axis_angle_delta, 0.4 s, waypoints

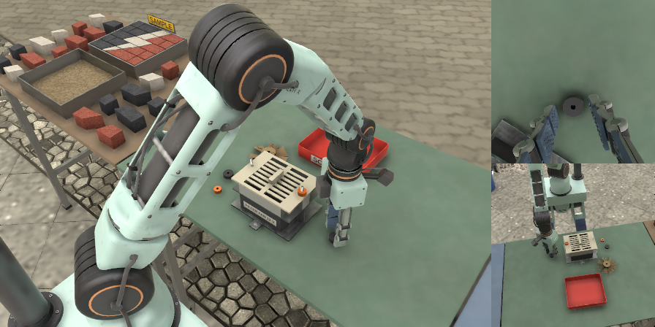R 467 -117 42, 0 0 -100, -61 -79 0, 42. Base. Camera -88 -404 812, 52 52 -68, 67 -74 -6

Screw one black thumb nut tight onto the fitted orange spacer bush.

position: 0.0 0.1 -1.8
base: 0.0 0.0 0.0
